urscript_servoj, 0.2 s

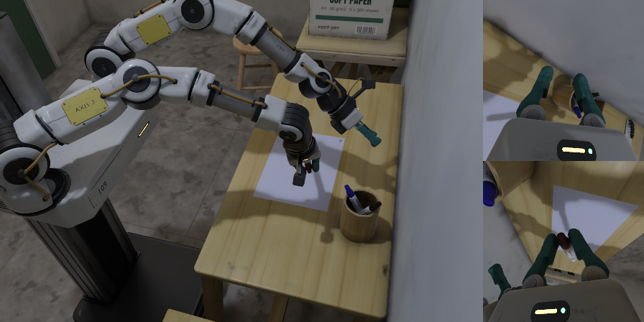R joints -51 74 -51 58 -110 -58 65, 576 122 904, 16 27 -95, -90 -36 -25, 15. L joints 13 57 12 74 -133 -4 -32, 711 212 951, 75 -9 -66, 24 -89 39, 30. Torso joints 680. Camera 687 -556 1634, -27 65 -71, 95 30 -9
servoj([-0.8879, 1.2846, -0.8819, 1.0115, -1.9250, -1.0198, 1.1353]) # right
rq_move(202) # right
servoj([0.2351, 0.9873, 0.2157, 1.2876, -2.3223, -0.0717, -0.5631]) # left
rq_move(149) # left
set_torso([0.680])

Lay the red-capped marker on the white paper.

servoj([-0.8892, 1.3355, -0.8081, 1.0239, -1.8549, -1.0172, 1.2170]) # right
rq_move(255) # right
